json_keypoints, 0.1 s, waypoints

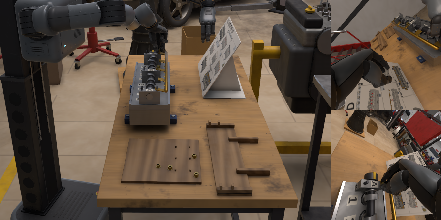R 421 265 191, 10 3 -99, 26 96 5, 4, tips 16 36 123, 24 56 124, 6 58 124, -14 43 57. L 620 340 235, 1 0 -100, -27 96 0, 20, tips 17 -29 123, 25 -65 125, 6 -65 124, -13 -40 67. Base. Camera 927 -1641 865, -21 87 -45, 97 24 0
{"right": {"points": [409.0, 262.2, 310.0, 417.6, 253.8, 190.0, 423.9, 276.9, 191.2], "thumb": [16.1, 36.4, 122.9], "index": [24.3, 56.2, 124.4], "middle": [5.6, 57.6, 124.4], "ring": [-13.6, 43.0, 56.5]}, "left": {"points": [619.0, 339.6, 354.7, 614.7, 359.3, 234.7, 625.4, 320.6, 234.7], "thumb": [17.0, -28.6, 123.2], "index": [25.2, -65.4, 124.8], "middle": [5.6, -65.0, 124.4], "ring": [-13.1, -40.2, 66.6]}, "base": [0.0, 0.0, 0.000]}

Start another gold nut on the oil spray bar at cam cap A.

{"right": {"points": [410.2, 269.1, 308.7, 414.9, 258.9, 188.8, 428.7, 274.1, 189.8], "thumb": [18.1, 47.4, 119.9], "index": [24.3, 50.1, 122.3], "middle": [5.6, 50.5, 121.4], "ring": [-13.5, 43.1, 56.6]}, "left": {"points": [618.7, 339.7, 355.1, 614.3, 359.6, 235.2, 625.1, 320.6, 235.1], "thumb": [17.1, -28.8, 123.3], "index": [25.1, -64.7, 124.2], "middle": [5.6, -64.4, 124.0], "ring": [-13.3, -40.1, 66.0]}, "base": [0.1, 0.0, 0.000]}
